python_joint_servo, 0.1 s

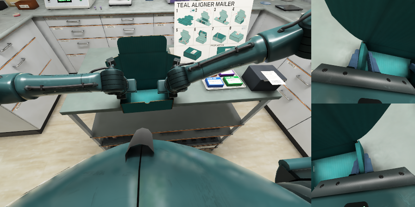R joints 101 27 -124 112 49 -61 101, 505 -99 900, 58 1 -82, 2 -100 0, 9. L joints 80 33 -96 114 38 -80 89, 505 93 920, 62 2 -78, 2 -100 -1, 25. Torso joints 399. Base. Head -5 52. Camera 101 -6 1320, 62 -6 -79, -9 -100 0
right.servo_j([1.768, 0.476, -2.156, 1.951, 0.851, -1.060, 1.770])
right.gripper.move(0.009)
left.servo_j([1.391, 0.574, -1.677, 1.982, 0.671, -1.401, 1.548])
left.gripper.move(0.025)
torso.move(0.399)
base.move(0.000, 0.000, 0.000)
head.move(-0.089, 0.907)

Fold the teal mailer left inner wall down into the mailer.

right.servo_j([1.735, 0.469, -2.173, 1.948, 0.761, -1.069, 1.825])
right.gripper.move(0.007)
left.servo_j([1.386, 0.582, -1.675, 1.979, 0.678, -1.383, 1.538])
left.gripper.move(0.015)
torso.move(0.398)
head.move(-0.088, 0.906)
